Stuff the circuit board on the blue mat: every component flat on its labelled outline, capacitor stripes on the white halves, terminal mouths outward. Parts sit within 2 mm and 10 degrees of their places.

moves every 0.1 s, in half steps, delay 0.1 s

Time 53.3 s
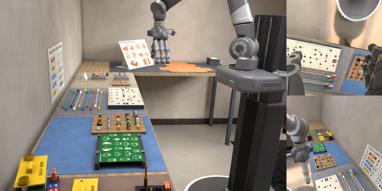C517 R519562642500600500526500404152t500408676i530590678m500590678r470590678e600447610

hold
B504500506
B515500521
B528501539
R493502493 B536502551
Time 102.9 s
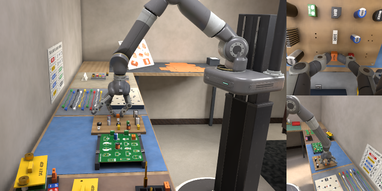C517 R468627581497600500401497489012t500481676i530621660m500516678r470619662e530479583

R502472500t500506499i500492506m500493498r500496503
R502450498i500492506r500496503
R503440488i500492505r500495504e532466501
R506446472i500493504
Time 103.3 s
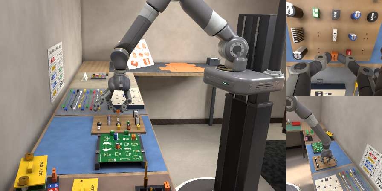C517 R468617580496600499401496489011t500482676i530611668m500517678r470614666e535473583

R515462449i500495503r500497502
R523482422r500501499
R526496406
R527500400
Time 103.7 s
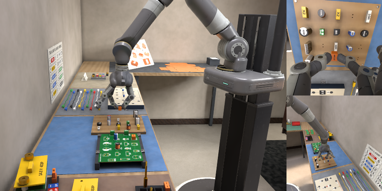C517 R472612567496600500401496489011t500482676i530606670m500517678r470609669e539470578

R529500398
R531500396
R531500396
R529500398
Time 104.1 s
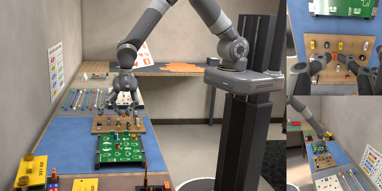C517 R478612544496600500401496489011t500482676i530606671m500517678r470609669e543469566

R529500400
R529500400
R529500398
R529502398
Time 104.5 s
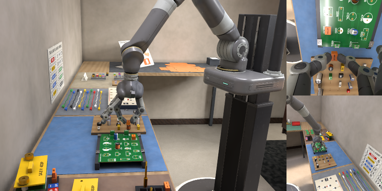C517 R485612521497600500401497489011t500482676i530606671m500517678r470609669e546470554

R529510404
R524522416498498500500
R515526439
R509518467
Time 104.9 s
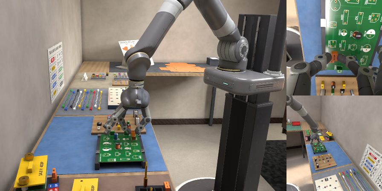C517 R490615501497600500401497488011t500482676i530606671m500517678r470609669e548474542

R505506486
R502500496
hold
hold
hold
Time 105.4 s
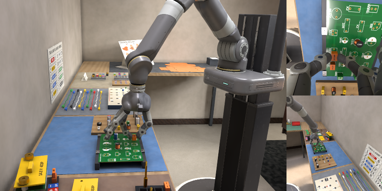C517 R491617498497600499401497488011t500482676i530606671m500517678r470609669e548476539

hold
R500506500
R500510500502502500500
R500512500
R502512500
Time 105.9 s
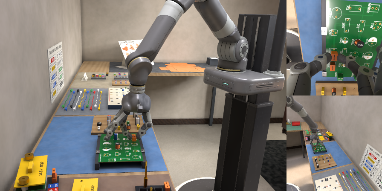C517 R491618498497600500401497489011t500482676i530606671m500517678r470609669e548477539

R500510500
R500508500
R500508500
R500506500
